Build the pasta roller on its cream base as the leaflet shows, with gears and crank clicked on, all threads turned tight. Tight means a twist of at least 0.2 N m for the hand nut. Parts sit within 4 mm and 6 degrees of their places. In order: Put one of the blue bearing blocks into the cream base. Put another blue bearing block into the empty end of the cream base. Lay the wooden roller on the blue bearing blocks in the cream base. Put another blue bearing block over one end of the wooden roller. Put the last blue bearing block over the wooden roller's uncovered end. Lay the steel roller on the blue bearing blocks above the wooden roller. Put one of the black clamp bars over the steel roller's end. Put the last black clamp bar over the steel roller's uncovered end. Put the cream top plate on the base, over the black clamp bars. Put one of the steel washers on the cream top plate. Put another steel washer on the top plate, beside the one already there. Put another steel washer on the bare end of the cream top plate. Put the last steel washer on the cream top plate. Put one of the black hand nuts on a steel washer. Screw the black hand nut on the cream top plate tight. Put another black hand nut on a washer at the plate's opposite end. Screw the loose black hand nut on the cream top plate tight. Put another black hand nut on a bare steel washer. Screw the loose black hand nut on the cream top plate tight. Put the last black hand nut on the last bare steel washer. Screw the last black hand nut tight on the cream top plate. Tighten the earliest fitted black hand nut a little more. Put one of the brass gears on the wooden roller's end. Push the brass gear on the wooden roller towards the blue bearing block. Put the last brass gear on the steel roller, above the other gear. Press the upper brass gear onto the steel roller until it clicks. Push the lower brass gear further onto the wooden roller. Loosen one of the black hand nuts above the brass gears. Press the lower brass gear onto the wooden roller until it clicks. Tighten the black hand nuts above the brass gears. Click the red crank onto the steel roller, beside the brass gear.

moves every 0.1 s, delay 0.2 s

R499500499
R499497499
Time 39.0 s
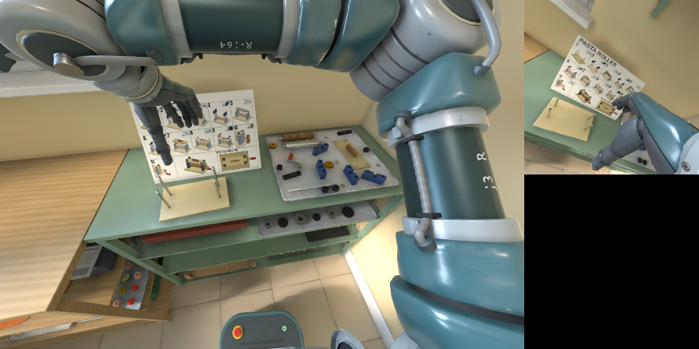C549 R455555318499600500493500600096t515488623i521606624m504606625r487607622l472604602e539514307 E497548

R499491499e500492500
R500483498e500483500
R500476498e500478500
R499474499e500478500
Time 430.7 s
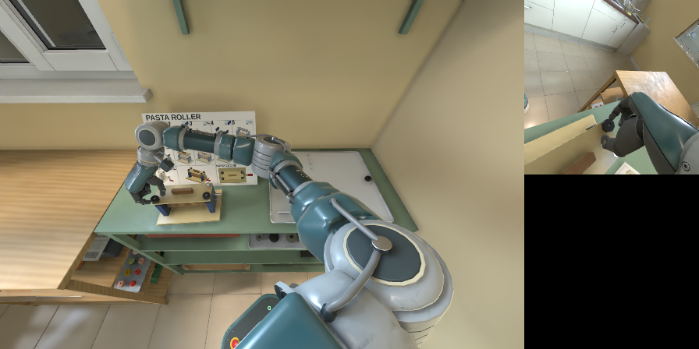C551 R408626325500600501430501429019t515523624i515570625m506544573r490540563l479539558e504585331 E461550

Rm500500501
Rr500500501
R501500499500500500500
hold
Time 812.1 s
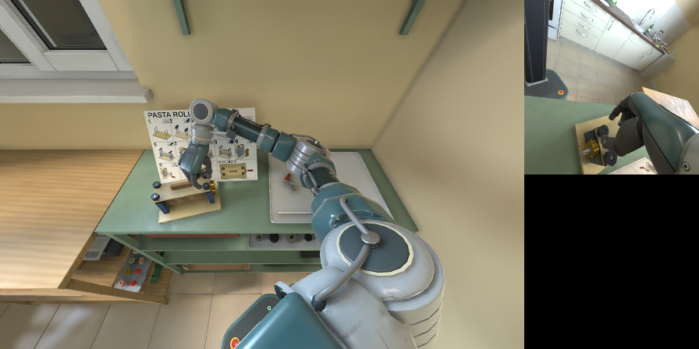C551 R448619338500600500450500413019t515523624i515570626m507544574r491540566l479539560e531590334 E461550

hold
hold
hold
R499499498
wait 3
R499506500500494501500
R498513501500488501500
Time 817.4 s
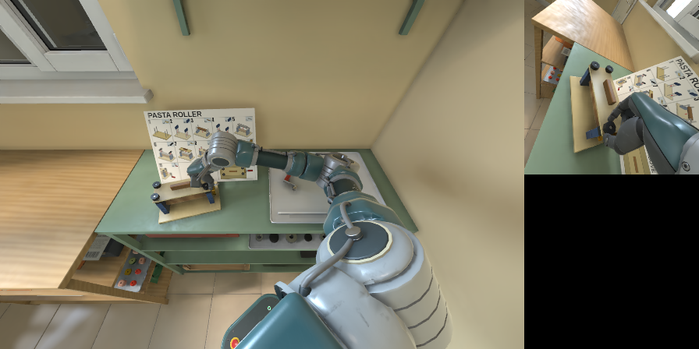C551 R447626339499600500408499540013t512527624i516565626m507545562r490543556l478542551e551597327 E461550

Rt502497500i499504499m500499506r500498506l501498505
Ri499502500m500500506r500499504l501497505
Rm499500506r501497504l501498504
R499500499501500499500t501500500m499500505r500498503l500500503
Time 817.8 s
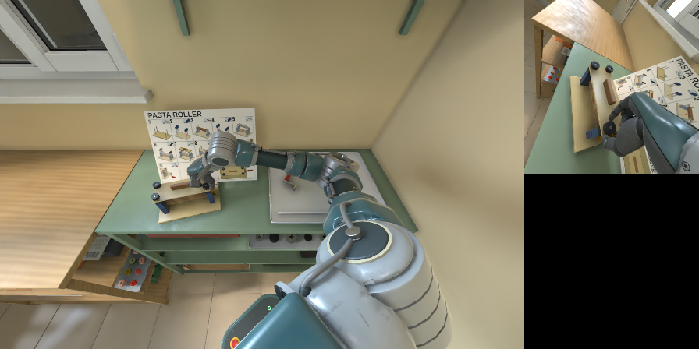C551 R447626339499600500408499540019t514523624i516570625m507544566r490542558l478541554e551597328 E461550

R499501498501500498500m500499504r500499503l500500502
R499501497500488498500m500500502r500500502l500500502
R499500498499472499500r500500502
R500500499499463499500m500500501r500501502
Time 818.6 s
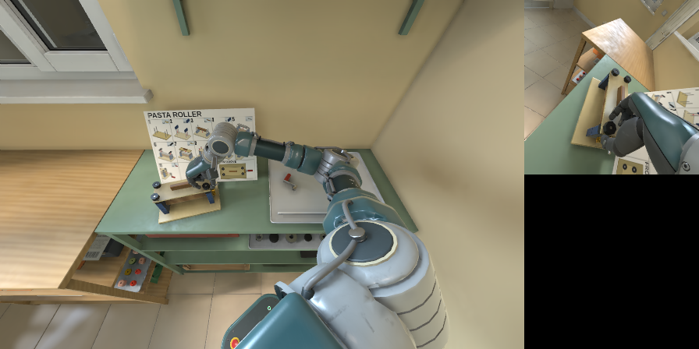C551 R447627339501600500400501493019t515523624i515571626m506543574r490540566l478539559e549594330 E461550

hold
hold
hold
hold
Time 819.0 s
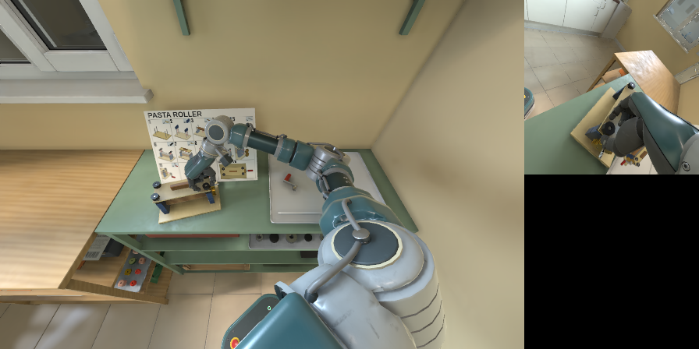C551 R447627339501600500409501458019t515523624i515571626m506543574r490540566l478539559e544593331 E461550

hold
hold
R501499499500500501500
R502499500500498502500t500502501i500496500
R502499500500485501500t500504501i500494500
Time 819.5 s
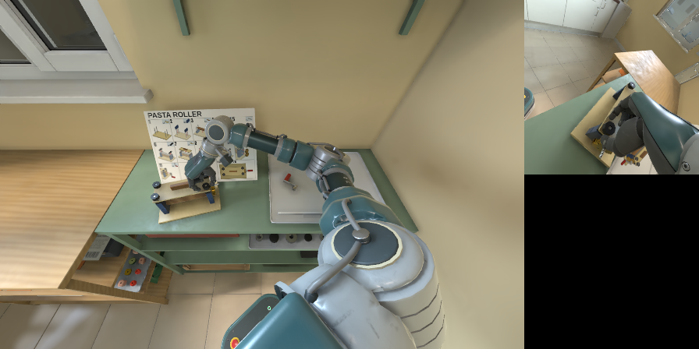C551 R447627339501600500409501458019t515523624i515571626m506543574r490540566l478539559e544593331 E461550

R501499500500473500500t500505500i500494500
R499499499500479500500t500506500i500494500
R500500498500491500500t500506500i500498500
Rt500501499i500498499
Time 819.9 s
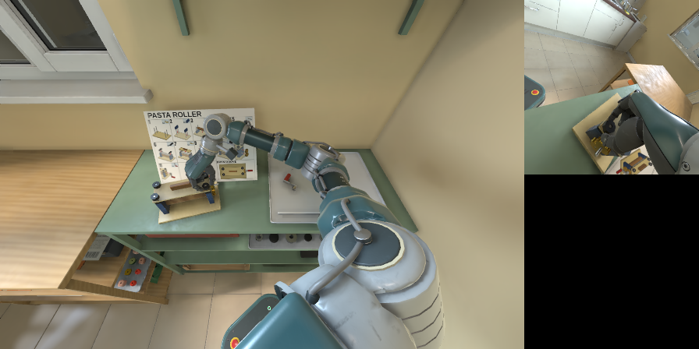C551 R447627339499600500422500437013t515527625i515566626m506543574r490540566l478539559e541593332 E461550

Rt502517494i503481493m500500498r500500499l501500499
R500500499t504533486i506465484m500500497r500500497l501500497
Rt506543477i509456474m500500497
Rm500500497r500500497
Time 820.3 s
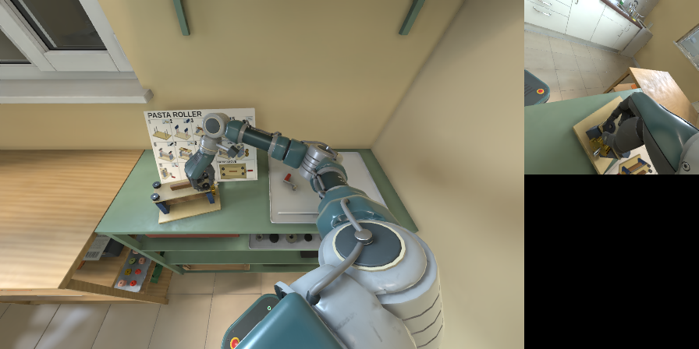C551 R448627339499600500425500434009t515530624i515564625m506543573r490540565l479539559e539593332 E461550

Rm500500497r500500497l500500498
R500499498t505541478i509457474m500500497l501500498
Rm500500497r500500497l501501498
R500499498500504500500m500500497r500500497l500501498
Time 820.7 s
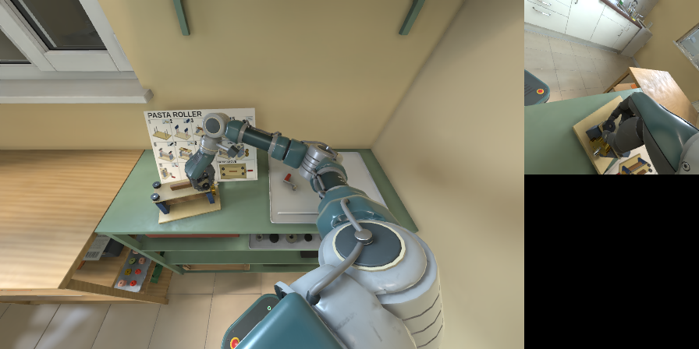C551 R448627339499600500425499434007t516532624i515564625m507543569r490540561l479540556e539593332 E461550

R500499498500511500500
R500499498501516500500m500500497r500501498l500500498
R499499498501519500500
R499499498501519500500
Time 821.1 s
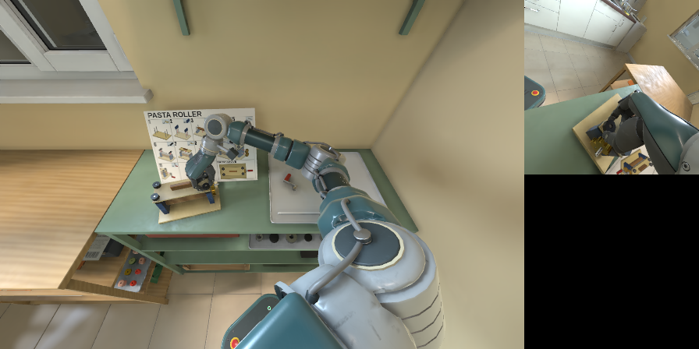C551 R448627339500600500418499443007t514532623i515564625m507544566r490540558l479540553e541593332 E461550

R499499499501519500500m500501498r499501499l500501499
R499499499500519500500
R499499499500519500500t513541478m500501499r500501499
R499499500501519500500
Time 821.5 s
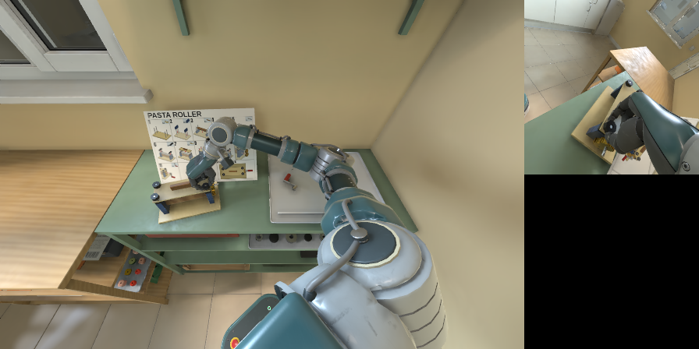C551 R447627339500600500405500468006t509532623i516563625m507544563r490541557l479541552e546593331 E461550

R499499500501519500500
R499499500501519500500t517541478i508458475r499501499
R499499500501519500500
R499499500501519500500
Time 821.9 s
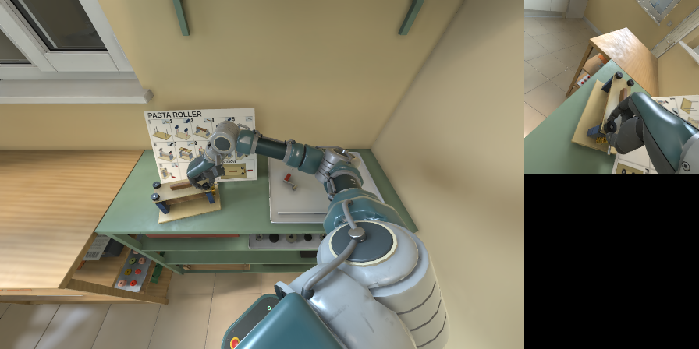C551 R447627339500600499400500495006t507532623i517562625m507545563r490542557l478541551e550594330 E461550

R500499500501520500500t518541477i508459476
R500499501501517500500
R500499501501512500500t519542477r500501500
R500499501501508499500
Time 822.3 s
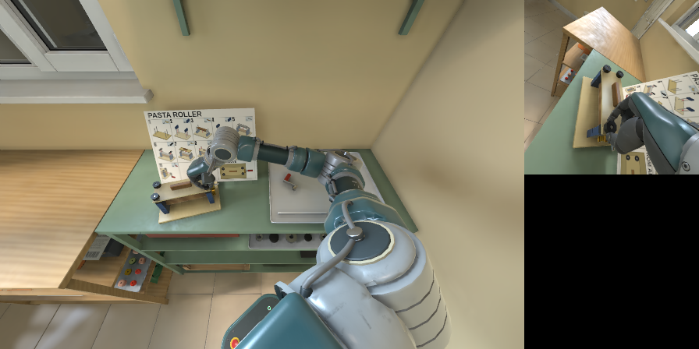C551 R447627339499600500402499522006t507532623i517562625m507545563r489542556l478541551e552595329 E461550

R500499500501507499500t520542476
R500499500501507500500
R500499501501507500500t521542476
R500499501501507499500
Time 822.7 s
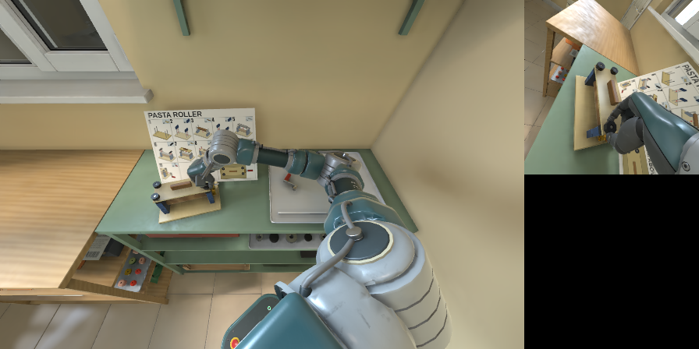C551 R447627339499600500406499533006t507532623i517562625m507545563r490543556l478541551e552596328 E461550

R500499500500507499500
R500499500500507500500t522543475i508460477
R500499500501508500500
R500499500501508499500
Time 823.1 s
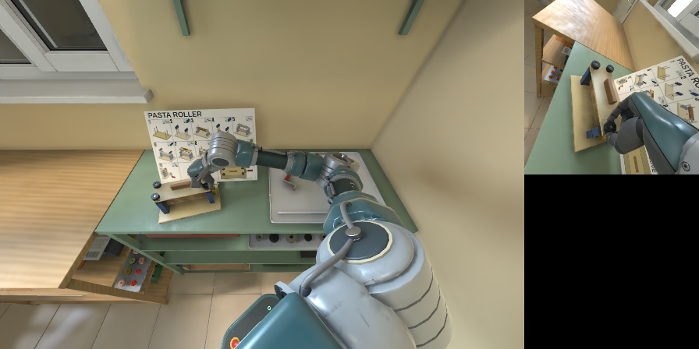C551 R447627339499600499409499541007t508532623i517562625m507545563r490543556l478541551e551597328 E461550

R500499500501507499500e498498502
R500499500500507500500
R501499500500507500500
R500499499501508499500
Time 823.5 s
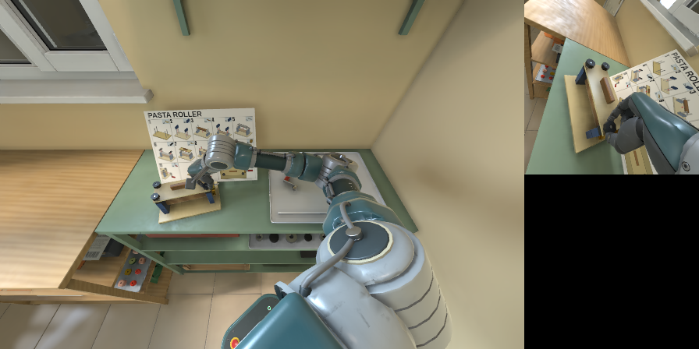C551 R447627339499600500413499549007t508532623i517562625m507545563r490543556l478541551e550597328 E461550

R500499499501508499500
R500499500500507500500
R501499500500507500500
R501498499500508500500
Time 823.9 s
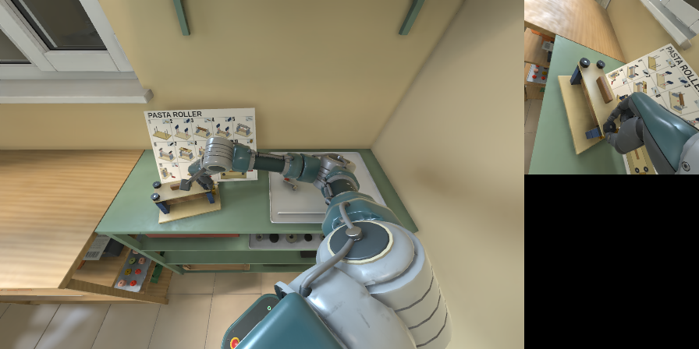C551 R447627339499600500418499557007t508532623i517562625m507545563r490543556l478541551e549598328 E461550

R500499499501508500500
R500499499501508499500
R501498499500508499500
R500499499500500500500
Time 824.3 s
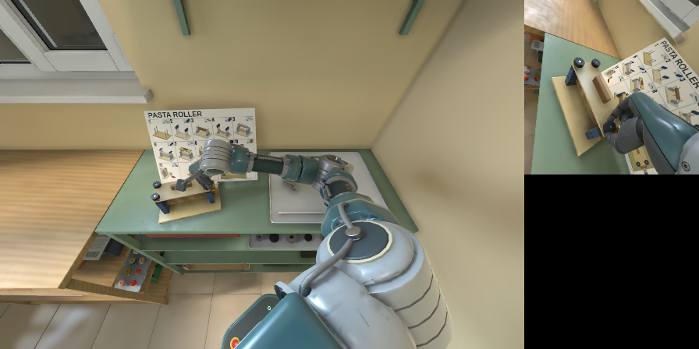C551 R447627339499600500424499564007t508532623i517562625m507545563r490543556l478541551e548599327 E461550

hold
hold
hold
hold
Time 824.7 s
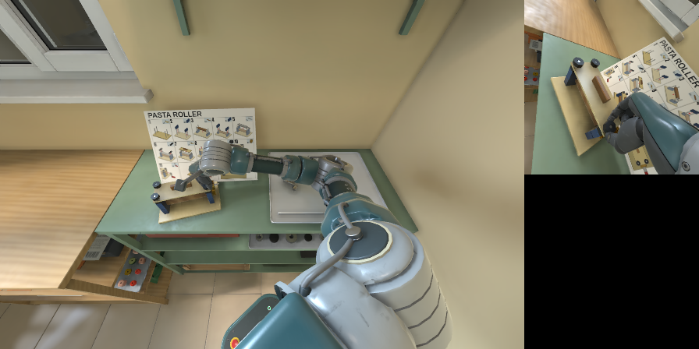C551 R447627339499600500424499564007t508532623i517562625m507545563r490543556l478541551e548599327 E461550

Rt520540479i507461479
Rt511519494i502482494
Rt500499500i500501500
hold
R500500498t501499500i499502500
Rt501499500i500501500
Rt501497500i500503500
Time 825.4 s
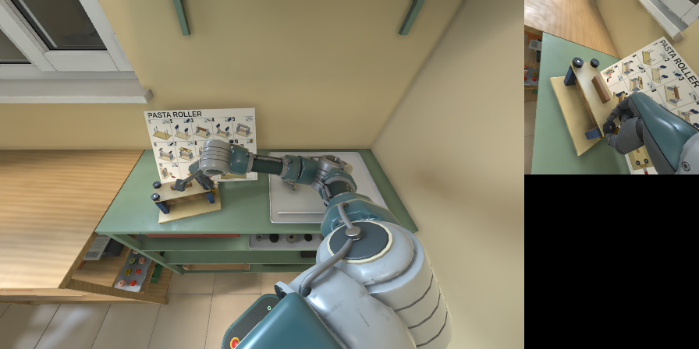C551 R447627339499600500424499565010t507530623i517564625m507545563r490543556l478541551e547599327 E461550

Rt504491500i499508500m500499505r500498503l500499502
Rt506493501i498509500m500498507r500499503l500498505
Rt505496501i498504500m500499508r500498507l500499504
Rt503500501i499499500m500500506
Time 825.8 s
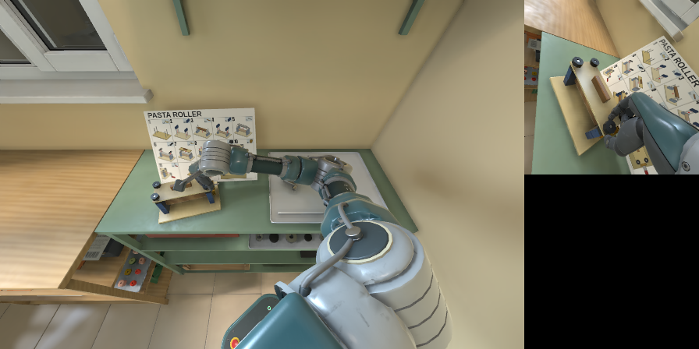C551 R447627339499600500424499565018t510524623i517571625m507544566r490542558l478541552e547600327 E461550

R500496499500496500500t502501500i500497500m500501504r500500504l501500502
R500492499500490500500r500500502
R500489500500483499500i500499500r500500502
R499487500500478499500m499500501l500500502
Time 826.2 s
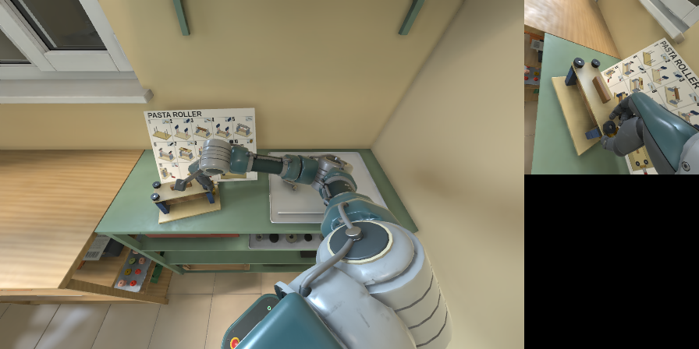C551 R447626339499600500422499562020t514522624i515572625m507544573r490541564l478540557e547599327 E461550

R499489503499475500500
R498492504499473500500m500500501r500500501
R498495506500472500500l501500501
R498496507500472500500
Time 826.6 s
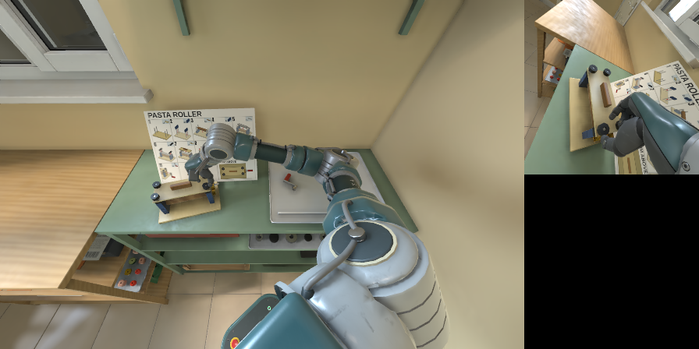C551 R447621340500600500406500533020t515523624i515571625m506544574r490541565l478540559e550594329 E461550

R498497507499473500500
R498498507499472500500
R497498508500472500500
R497499508500472500500
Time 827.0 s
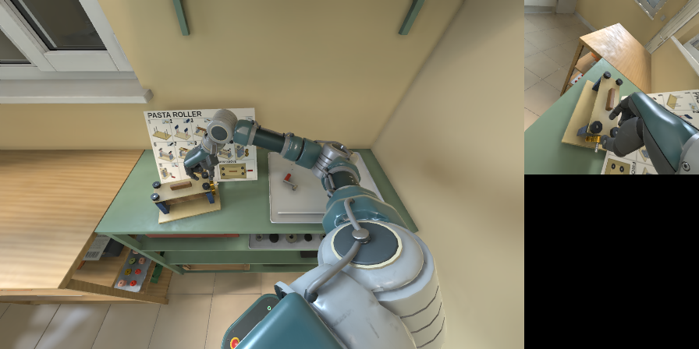C551 R446620344500600500400500493020t515523624i515571625m507544574r490541566l479540559e548591331 E461550

R498499508500472500500
R498500509500472500500
R498500509500474500500
R498501508500476500500
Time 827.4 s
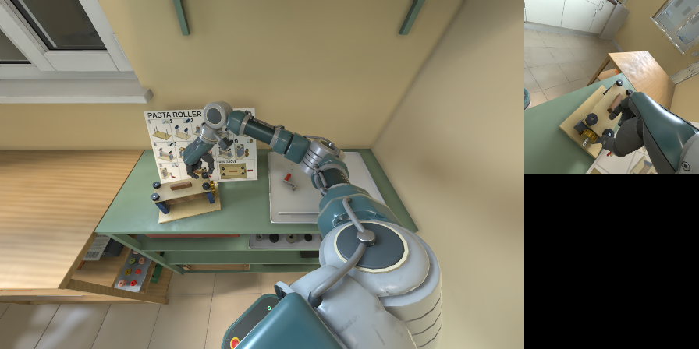C551 R445620348500600500412500453020t515523624i515571625m507544574r490541566l479540559e540590333 E461550

R498500506501480500500
R499500504501485500500
R500499501500492499500
R500500499500497499500
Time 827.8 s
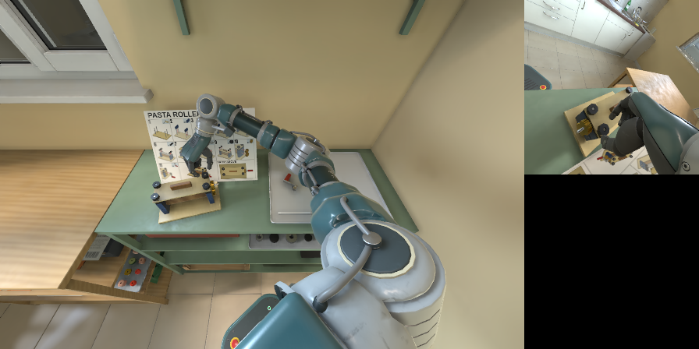C551 R444620351499600500432500427020t515523624i515571625m507544574r490541566l479540559e530588334 E461550

hold
hold
hold
R500501499500495500500
R500504498500490500500
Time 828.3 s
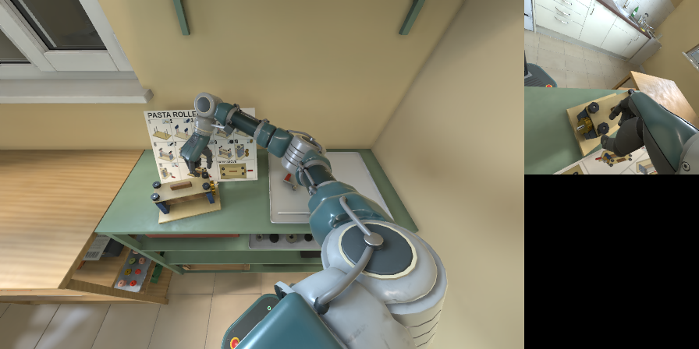C551 R444621352500600500435500424020t515523624i515571625m507544574r490541566l479540559e527588335 E461550

R499506498500488500500
R500507498500488500500
R500509498500491500500
R500511498500495500500
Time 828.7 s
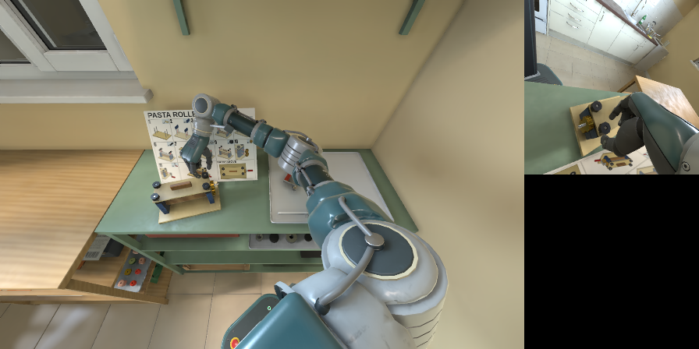C551 R444623351500600500445500417020t515523624i515571625m507544574r490541566l479540559e524588335 E461550

R500508498500497500500
hold
hold
Rt500502500i500497500
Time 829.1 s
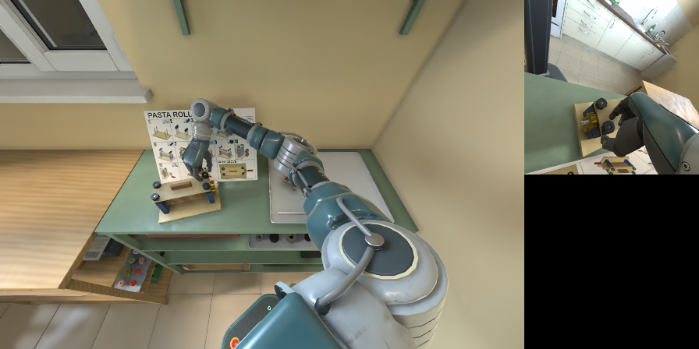C551 R444627351500600500453500412020t515523624i515571625m507544574r490541566l479540559e521588334 E461550

Rt500507500i500492500
Rt500501500i500498500
Rt501507499i501493499m500500499r500500499l500500499
Rt500502500i500496500m499500500r500499500l500499500
Rt500503500
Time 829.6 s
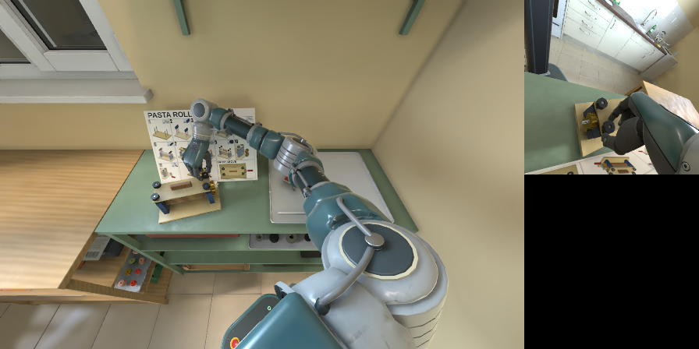C551 R444627351500600500453500412013t515527624i515566626m507544574r490541566l479540559e521588334 E461550

Rt500501500i500498499
Rt501508498i501491497m500500498r500501498l500501499
Rt501514496i502486495m501500497r500500497l501500497
Rt501515496i502485495r500500497l501501497
Rt501515496i502484495m500500497r500500497
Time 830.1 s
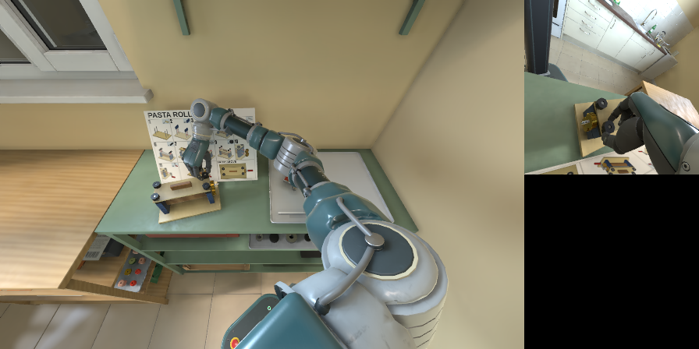C551 R444627351500600500453500412010t515529624i516564625m506544574r490540566l479539559e521588334 E461550

Rm500500497r500500497l501501498
R500499499501503500500m500500497r500500497l500500498
R500500499501516500500m500500497r500500497l500500498
R500500498500529500500e529505499
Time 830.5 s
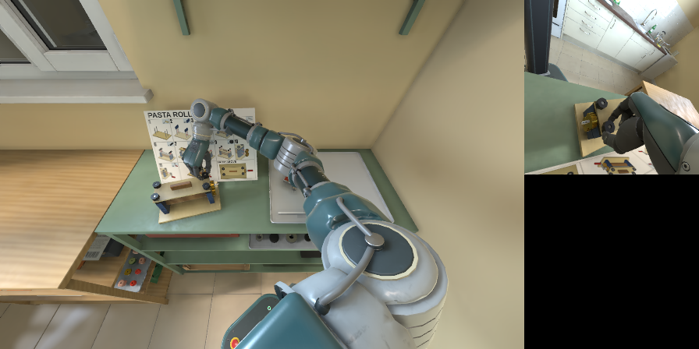C551 R444627351500600500453500412009t515530624i515563625m506544569r490540561l479540555e521588334 E461550

R500500498500536501500m500500497r500501497l500501498
R500501498501538501500t505515496m500500497l500501498
R499501499501539500500t508515496m500500497
R499501500501539500500t512516496m500501498r500501499l500501499
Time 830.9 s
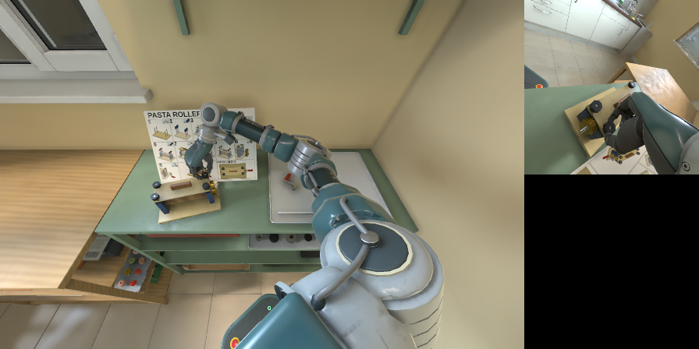C551 R444626351500600500421500439008t509530623i516563625m507544566r490541558l478540553e531590334 E461550

R499501500501539500500
R500501499501539500500t517516496m500501499r500501499l500501499
R501500496500538501500
R501500496501536501500
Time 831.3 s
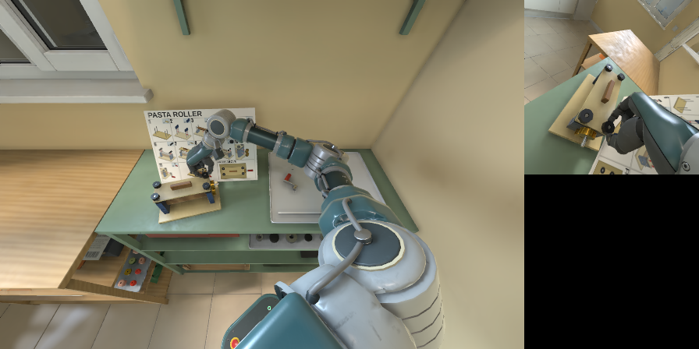C551 R444626352500600500400500490008t506531623i516562625m507545563r490542557l478542551e543592332 E461550

R501500498501524500500t513516495i502486495r499501499
hold
hold
Rt515516495
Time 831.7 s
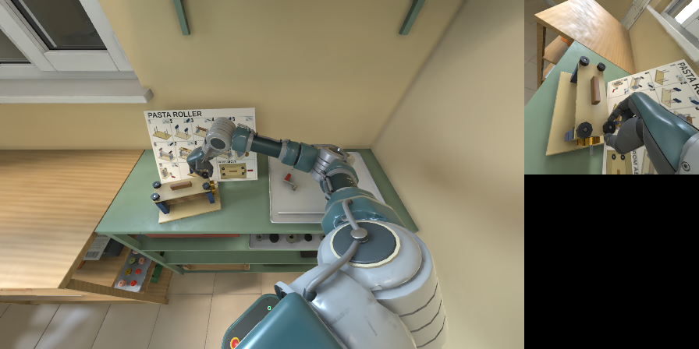C551 R444626352499600500405499530010t509530623i516563625m507545563r490542556l478542551e547593331 E461550

R500499497500500500500
hold
R499499496
hold
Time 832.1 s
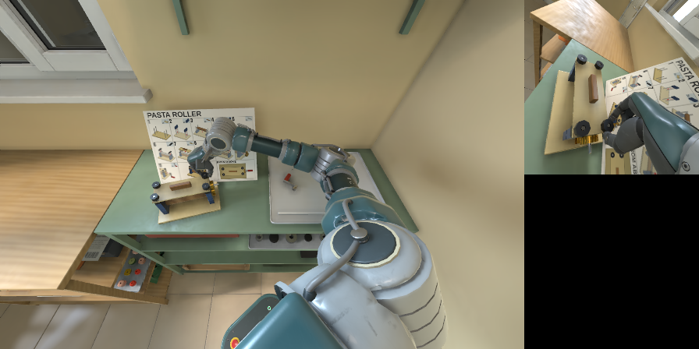C551 R444626352499600501405499531009t513531623i516564625m507545563r490543556l478542551e548593330 E461550

Rt509512497i501487496
Rt504505499i501495499
Rt500499500i500501500
hold
Rt501498500i500501500
Rt501498500i500501500
Rt501497500i500503500
Rt501497500i500504500
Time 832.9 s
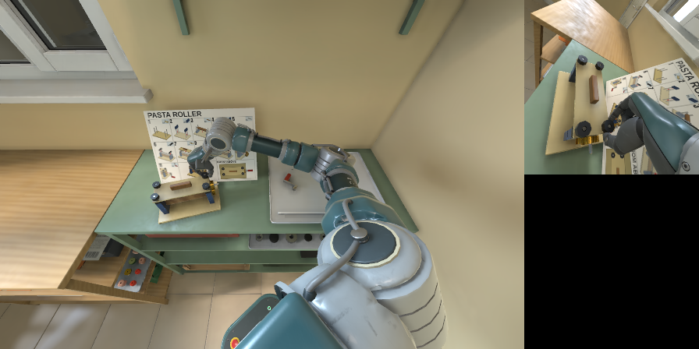C551 R444626352499600501405499531012t512528624i515566625m507545563r490543556l478542551e547593330 E461550

Ri501502500m500500501r500500501
Rt501498500i500501500m500499505r500497503l500500503
Rm500498507r500498506l501498505
R500500498t501498501i499501500m500498508r500499504l501497506
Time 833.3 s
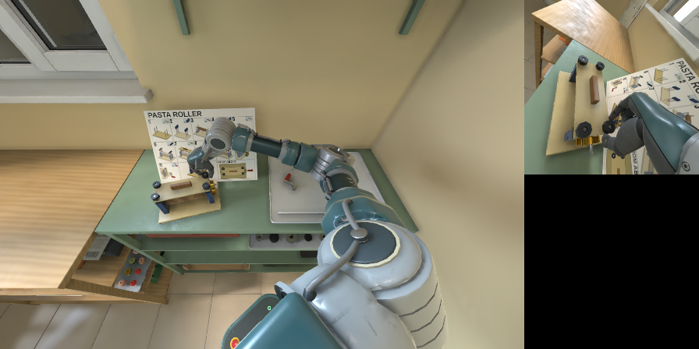C551 R444626352499600500405499531017t513525624i515570625m507545563r490543556l478542551e547593330 E461550

R499502496499499499500m500500506r500500503l500499503
R499502496499485499500m500500502r500500502l500500502
R500500498499465499500m500500502l500500502
R501500499499454500500r500500502
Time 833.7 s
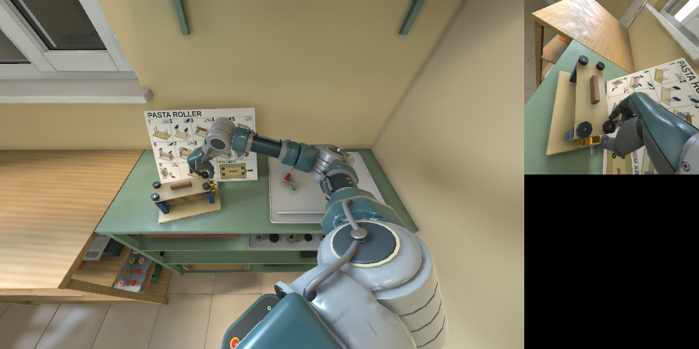C551 R444627351500600500405500530019t514523624i515571625m507543572r490540561l478540557e547593330 E461550

R500499499499451500500r500500502
R499499499499464501500r500500502l501500501
R499499498500483501500r500500502
hold
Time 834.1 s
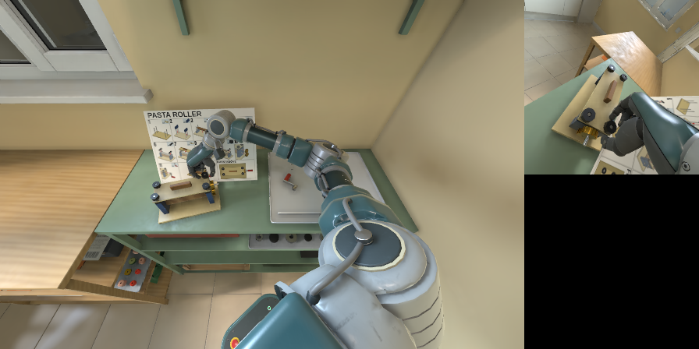C551 R444627351501600500404501472019t514523625i515571625m507543574r490540564l478540558e541591333 E461550

hold
hold
hold
hold
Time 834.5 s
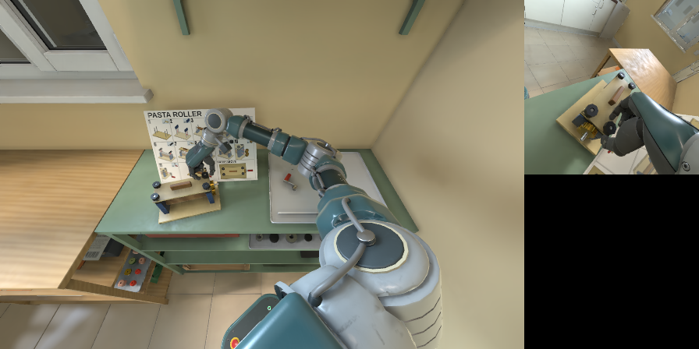C551 R444627351500600500409500457019t514523625i515571625m507543574r490540566l479540559e538591333 E461550

hold
R500499500
R499499501t500504500i500497500
R499499500500499500500t500506500i500495500
R500499499500497500500i500495500
R500499498500497500500t500505500i500495500
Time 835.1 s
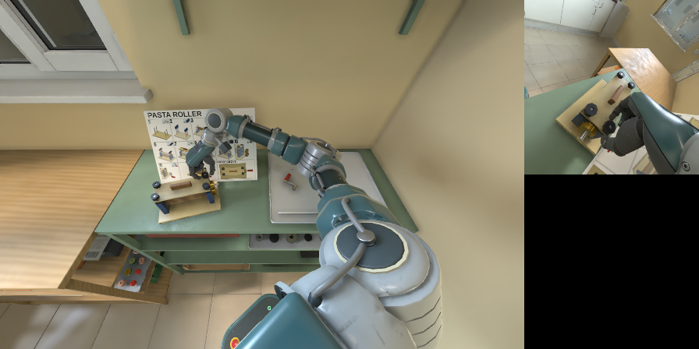C551 R444627352500600500409500458018t514523625i515570625m507543574r490540566l479540559e538591333 E461550

Rt501500500i500495500m499501501
R499499498500499500500i500495500
Rt501510497i501491497m500501500
Rt503529490i505476490m500500497r500500498l500500498
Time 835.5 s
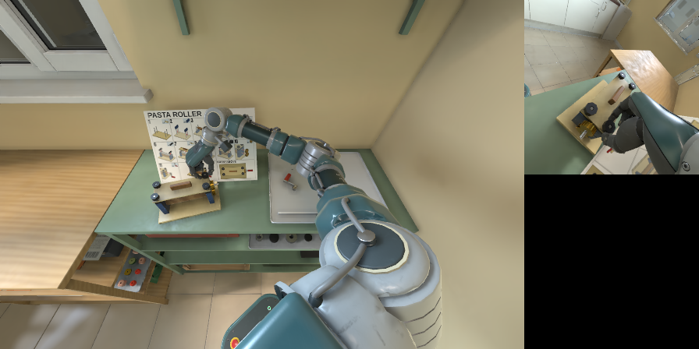C551 R444627352500600500411500455011t515527625i515565626m507543574r490540566l479540559e537591333 E461550

Rt505543479i508463479r500500497
Rt506546476i508460476m500500497l501500497
Rt504545476i506459475m500500497r500500497
Ri508460476m500500497r500500497l501501498
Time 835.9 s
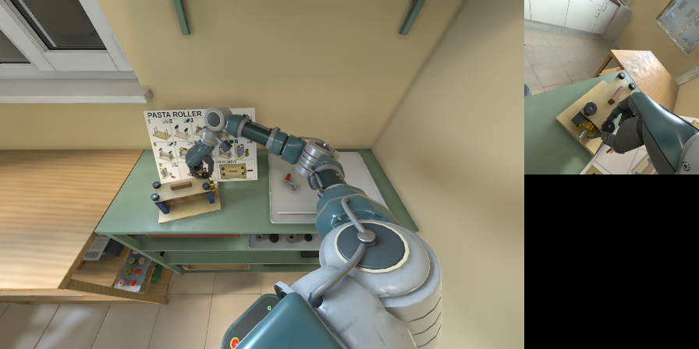C551 R444627352500600500411500455009t516529624i518563625m506544572r490540564l479540558e537591333 E461550

Rt505544476m500500497l500500498
R500499498501504500500m500500497r500500497l500500498
R500499498501511500500
R500499498500516500500m500500497r500501497l500501498
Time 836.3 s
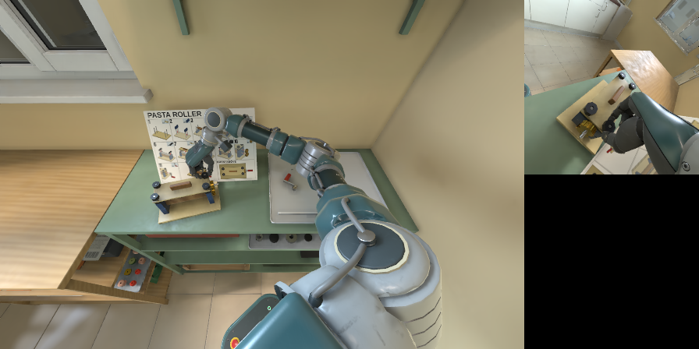C551 R444627352500600499411500455008t516530624i516563625m506544568r490540561l479540555e537591333 E461550

R499499498500518500500
R499499498501519500500m500500497l500501498
R499499499501519500500
R499499499501519500500t512543476m500501498r500501499l500501499
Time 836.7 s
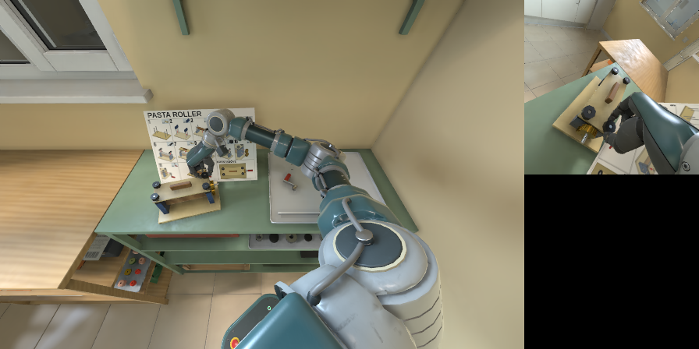C551 R444627351500600499403500474007t512531624i516562625m506544565r490541558l478541553e541592332 E461550

R499499500501519500500
R499499500501519500500
R500499500501519500500t517543476r500502499
R500499501501519500500
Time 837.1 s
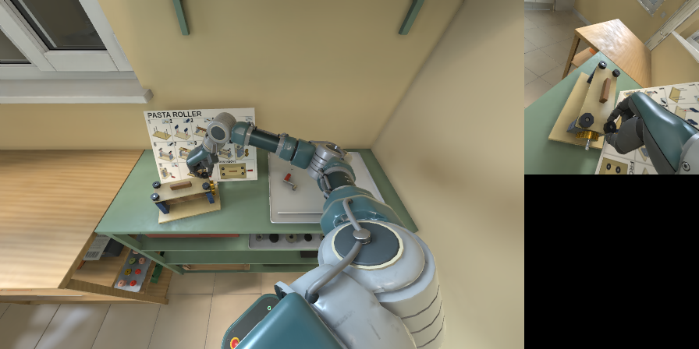C551 R443627351500600500400500502007t507531623i517561624m506545563r490541557l478542551e545592332 E461550

R500498501501520500500t521543477i507462478
R500498501501520500500
R500498502501520500500t524543476
R501498502501517500500t527543476i506465479
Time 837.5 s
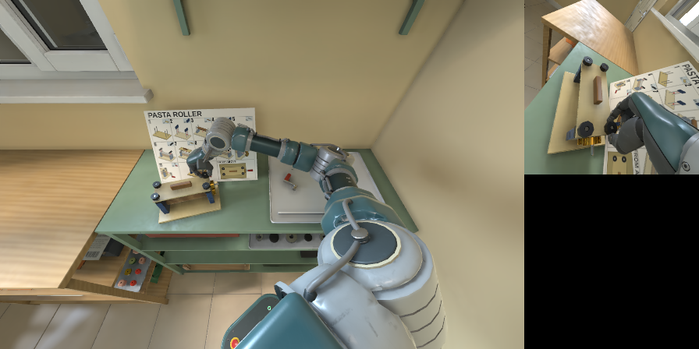C551 R443627351500600499404500529005t502532622i518560624m506545562r490543556l478542551e547593331 E461550

R502498502502512499500t529544475
R502497502501509499500
R502497502501508499500
R503497502501508499500
